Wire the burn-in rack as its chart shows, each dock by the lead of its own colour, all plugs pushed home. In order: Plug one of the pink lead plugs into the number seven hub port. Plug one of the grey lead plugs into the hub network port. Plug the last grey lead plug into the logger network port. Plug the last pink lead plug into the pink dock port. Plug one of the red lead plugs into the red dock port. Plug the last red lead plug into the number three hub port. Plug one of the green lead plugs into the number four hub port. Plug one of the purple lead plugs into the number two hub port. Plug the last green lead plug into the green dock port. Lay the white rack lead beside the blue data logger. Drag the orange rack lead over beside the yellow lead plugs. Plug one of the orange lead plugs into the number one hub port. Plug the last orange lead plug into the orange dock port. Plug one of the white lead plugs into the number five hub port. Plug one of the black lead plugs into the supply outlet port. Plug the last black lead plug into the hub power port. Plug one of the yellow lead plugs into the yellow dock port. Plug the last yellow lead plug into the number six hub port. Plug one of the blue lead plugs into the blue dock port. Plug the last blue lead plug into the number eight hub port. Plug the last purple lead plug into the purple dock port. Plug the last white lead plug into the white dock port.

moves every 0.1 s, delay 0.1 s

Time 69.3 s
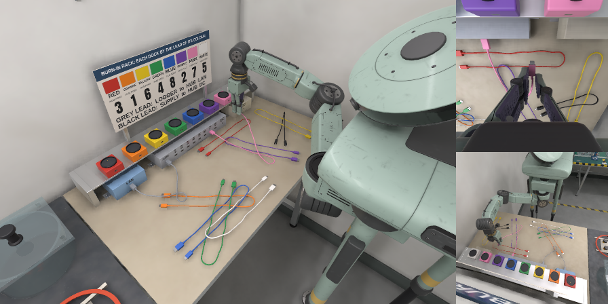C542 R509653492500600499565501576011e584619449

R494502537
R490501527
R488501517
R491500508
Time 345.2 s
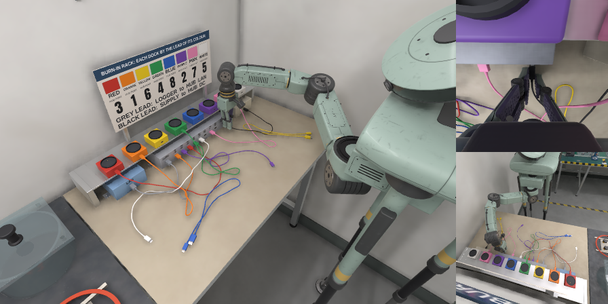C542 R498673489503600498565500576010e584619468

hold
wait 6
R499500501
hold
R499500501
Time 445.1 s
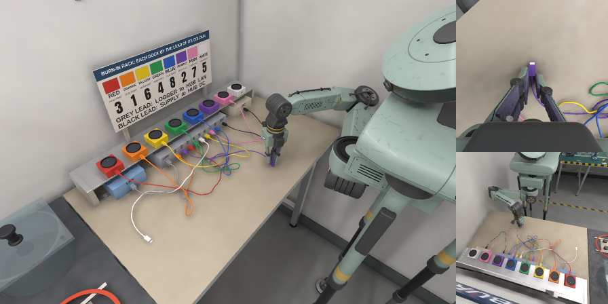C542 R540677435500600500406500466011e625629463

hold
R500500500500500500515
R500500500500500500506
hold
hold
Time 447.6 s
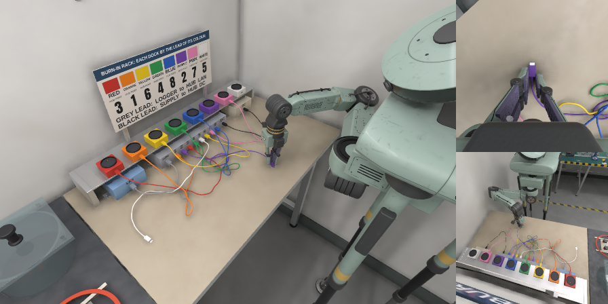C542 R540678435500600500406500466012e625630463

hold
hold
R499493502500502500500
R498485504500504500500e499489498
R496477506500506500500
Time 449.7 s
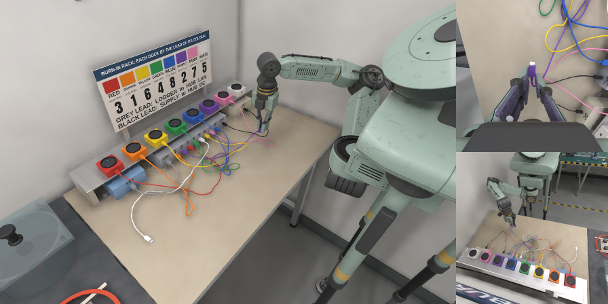C542 R531650453500600500418500557011e620606458

R492494510501519500500e492498502
R492495509500519500500e490505506
R492497509500518500500
R492497510500518500500
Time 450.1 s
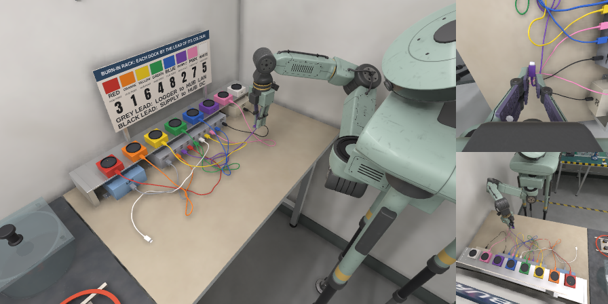C542 R527647458500600500439500579011e616606459

R492498510501518500500
R491498509501518500500e492500502
R492498508500517501500e491507506
R495499505500510501500
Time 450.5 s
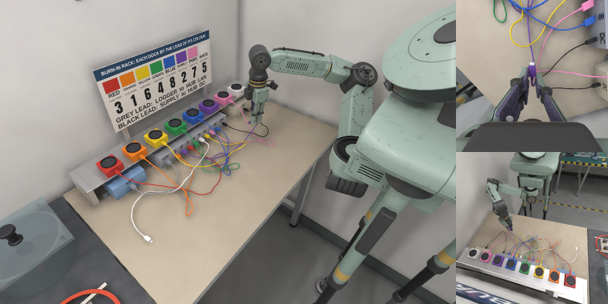C542 R524646462500600500462500593011e612605459

hold
hold
hold
R496500504500508499500
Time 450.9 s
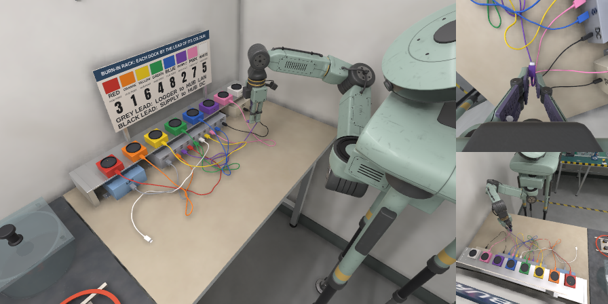C542 R523646463499600501468499595011e611606460

R492499508500515499500
R490499510500518500500
R490499510500518501500e491501503
R490499510500518501500e489507506
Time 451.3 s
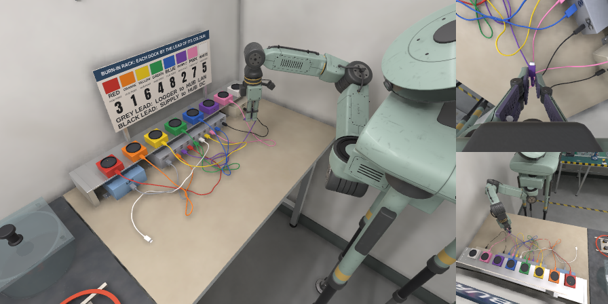C542 R520646466500600500488500599011e608604460

R489500510500519500500
R488501510500519500500
R487501510501518500500
R487502510501518500500
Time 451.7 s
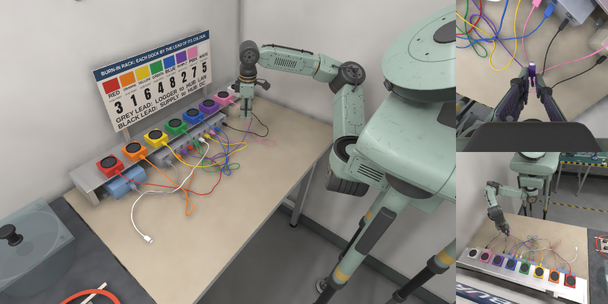C542 R515646470500600500515500599011e603605462

R486504510500518500500e486503504
R485505511500518501500e485511507
R484507511500518500500
R481509513501519500500
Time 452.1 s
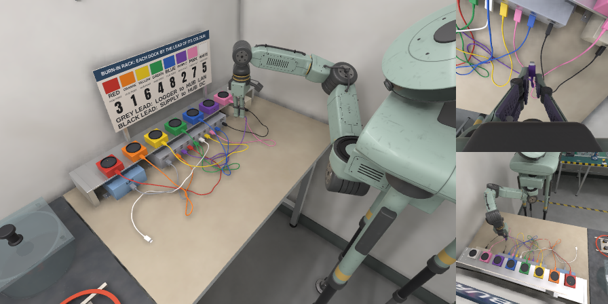C542 R509648475500600500540500591011e597606463

R479509514501518500500
R477510516501515501500
R476510518500512501500
R474508520e472505501
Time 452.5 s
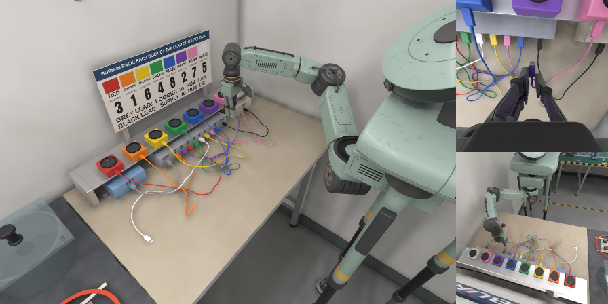C542 R500652481500600500561500579011e588608464

R475506521
R479504517
R486503511
R492501506
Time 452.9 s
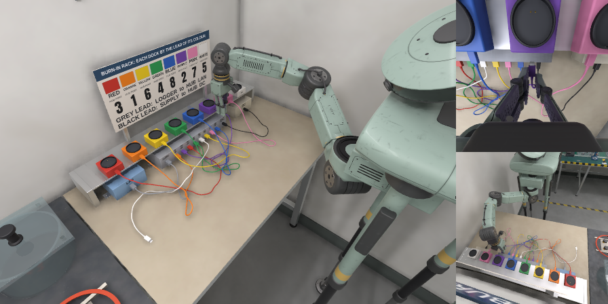C542 R491654489500600499564500577011e577611465

R496501503
R497501502
R497500502
hold
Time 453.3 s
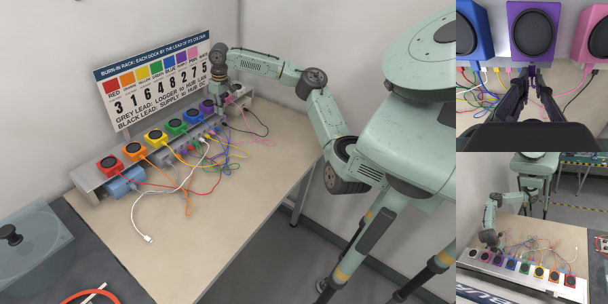C542 R489654491500600500564500577011e574612465

hold
hold
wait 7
R500501500
R500501501
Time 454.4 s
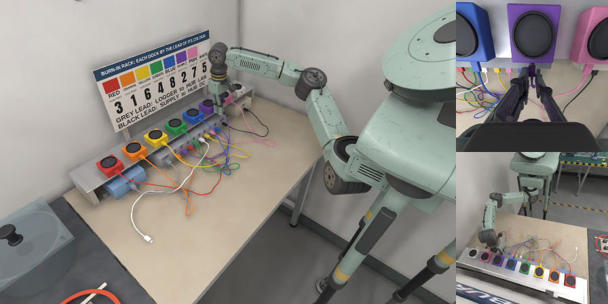C542 R489654491500600500564500577011e573612465

R499500501
R499500501
R499500501
R498500502
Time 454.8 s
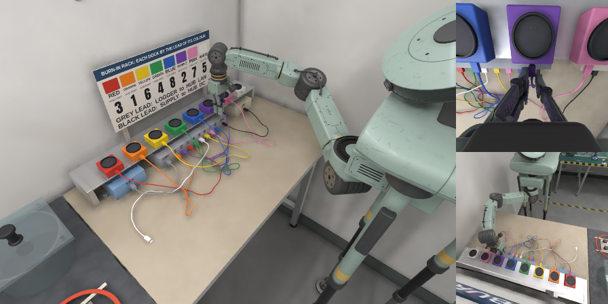C542 R488654491500600500564500577011e573612465

R498500502
R498500502
hold
hold
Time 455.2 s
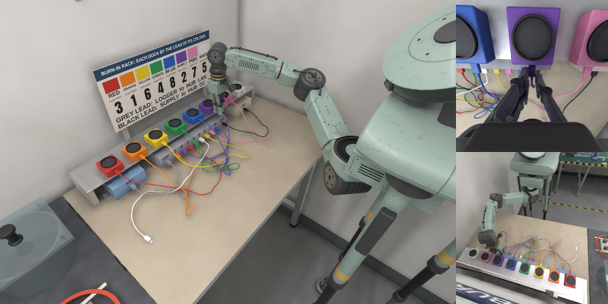C542 R488654491500600499564500577011e572612465

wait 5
R497500502
R496499502
hold
hold
hold
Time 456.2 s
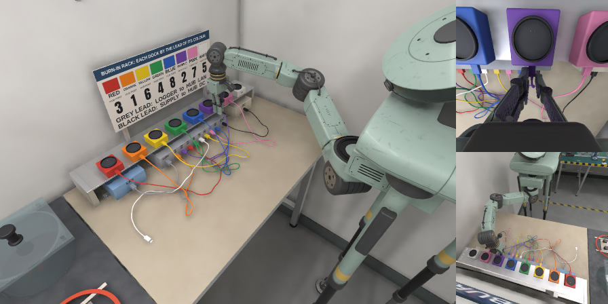C542 R488654492501600499564500577011e571612464

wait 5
R496500502
R495500503
R495500503
R495500502
R496500502
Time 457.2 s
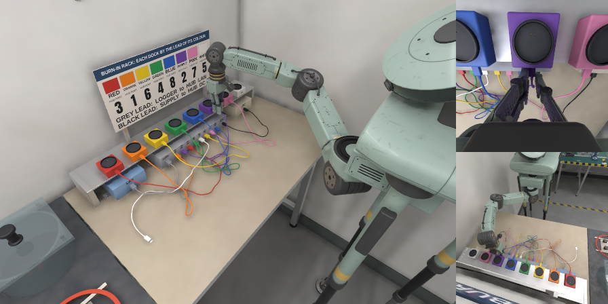C542 R487654492501600499564500577011e570613464

hold
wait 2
R496500503
R495500504
R494500504
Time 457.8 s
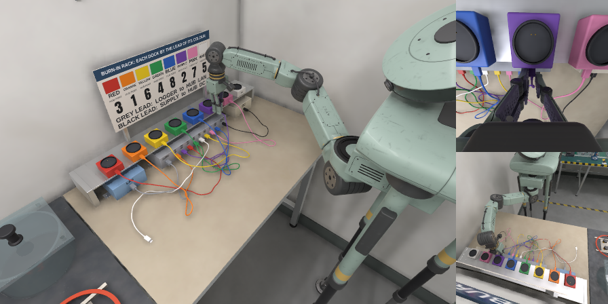C542 R487654492501600499564500577011e570613464

hold
hold
R494501504
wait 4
R495501504
R497501503e503496499
R498501502
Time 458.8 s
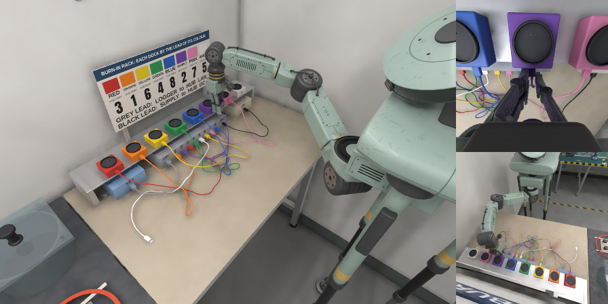C542 R487654492502600498564500577011e569613464

R499501501
R500500500
R501500499
hold
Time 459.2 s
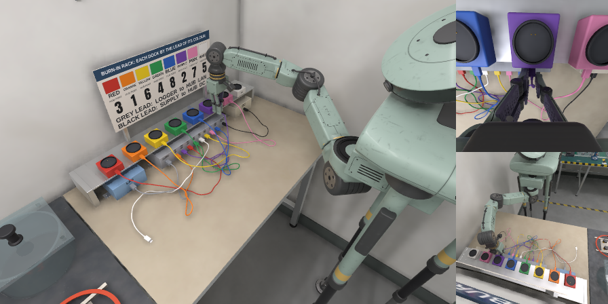C542 R487654492500600500564500577011e571612464

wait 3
R501500499
hold
hold
R501500499500500499514
hold
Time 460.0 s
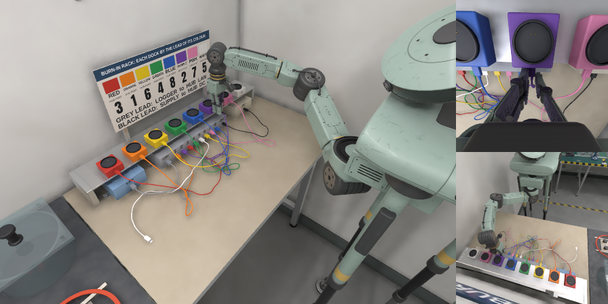C542 R487654492499600500564500577011e572612464

hold
hold
hold
hold
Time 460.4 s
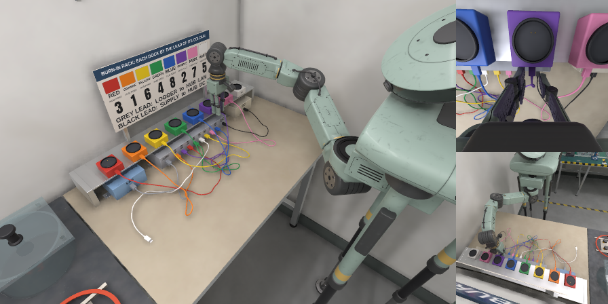C542 R487654492500600500564500577026e571612464

R501487498
R503476495500499500500
R502471485500493500500
R500475476500487500500e503486495
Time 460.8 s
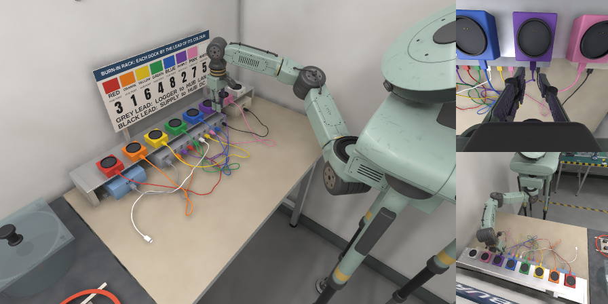C542 R488649491500600500563500577026e571610463

R498485470500483500500
R497493468500482500500
R496498469499482500500
R496498469499482500500e500498499
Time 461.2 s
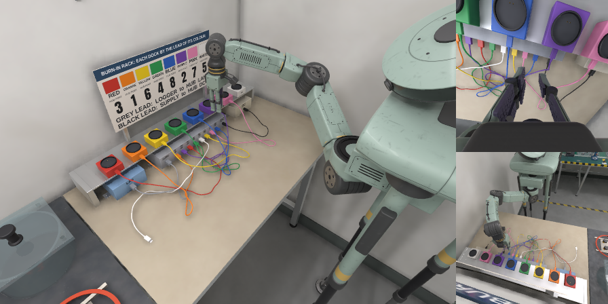C542 R487642477500600501541499591026e573606462

R497498469500482500500
R496498468500482500500
R496499469499482499500
R496499468499482499500e494499498
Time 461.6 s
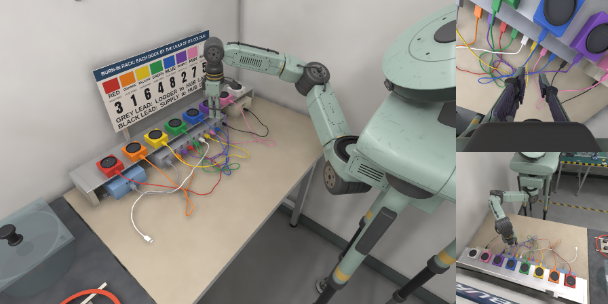C542 R485641466499600501520499598026e572605462

R495498469500482500500
R494497469500482500500
R493498471499482500500
R492499471499482500496e488500497
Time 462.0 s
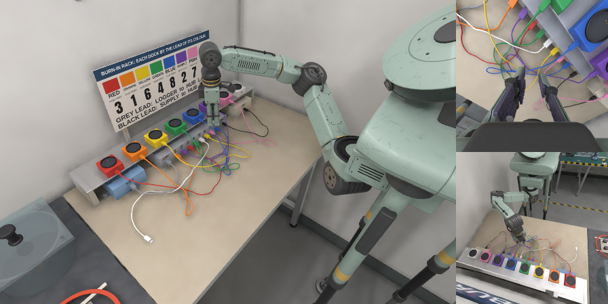C542 R483640451500600501490499599026e569605461

R492500472500482500500
R491501471500482500500
R489502472500482500500
R488502473500482500500e483502495
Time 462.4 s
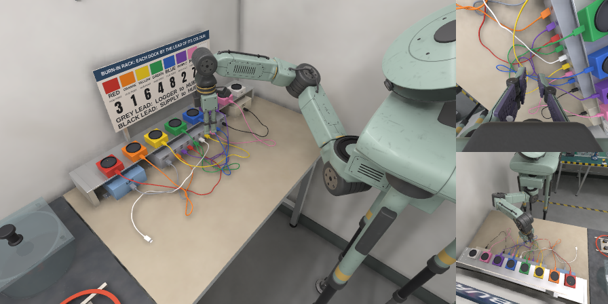C542 R479641439500600500463500593022e564606460

R488503474499482500500
R488503475499482500500
R487504474500482500500
R486505473500482500500e480502491
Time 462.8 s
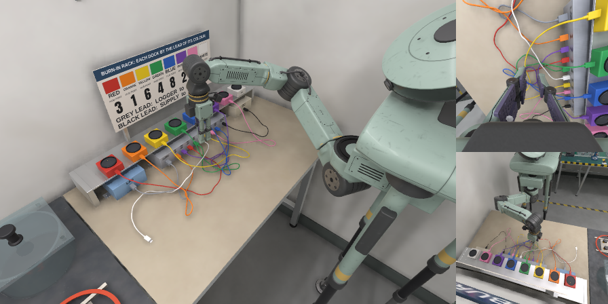C542 R474642428500600500440500580022e556608458

R487505474500482500500
R489504478500483500500
R493502487500490500500
hold
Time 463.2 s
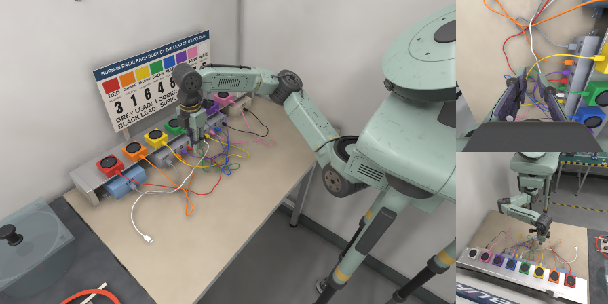C542 R468644418500600500422500563022e547609454

R500500500
hold
R499501498500498501500
R495502489500492500500
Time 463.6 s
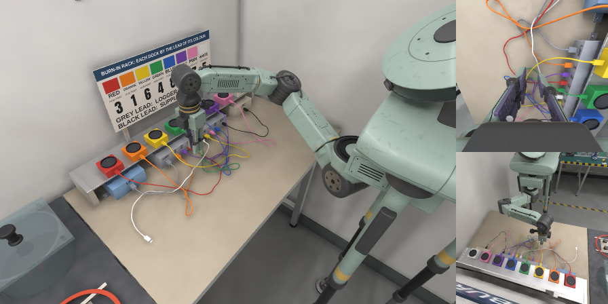C542 R468644418500600500422500562022e546609454

R490503479500486500500
R486504474500483500500e481502488
R486504474500482500500
R486503474500482500500
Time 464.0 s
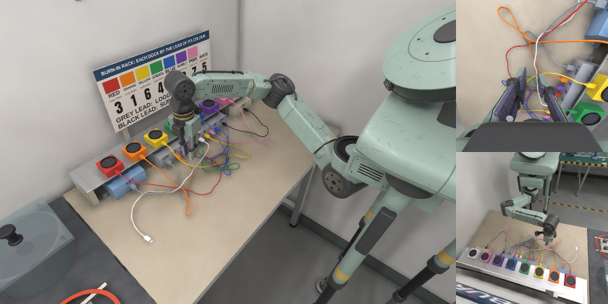C542 R464645411500600500412500548022e541610451

R485504473500482500500
R485504473500482500500e480503484
R487503473499482501500
R488502472499481501500
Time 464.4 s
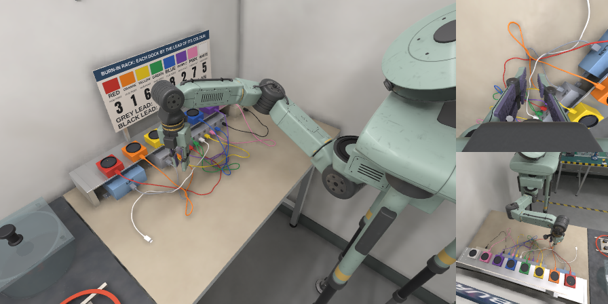C542 R457647398500600500402500520022e532612444

R488503473500482500500
R488503473500482500500e483501481
R489503473500482500500
R489504474500482501500
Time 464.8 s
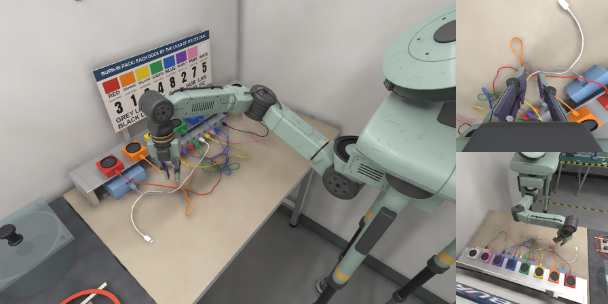C542 R452648387500600500400500493022e524614437

R487507474500482501500
R485510473500482501500
R485513472500482500500e484506478
R485516473500482500500
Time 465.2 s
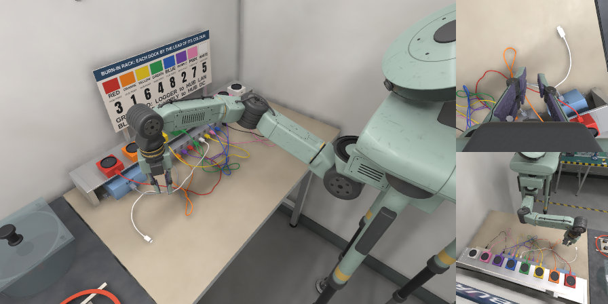C542 R447650377500600500405500469022e516616428

R484518473500482500500
R483519472500482501500
R483520472500482501500
R484522472500482501500e487510476
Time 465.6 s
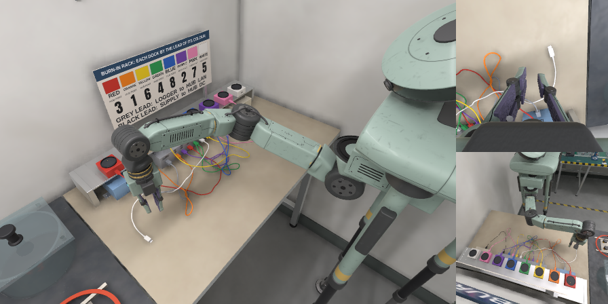C542 R439659364500600500418500443022e509620418

R485525474499483500500
R488525480500486501500
R492522488500490501500
R497512495
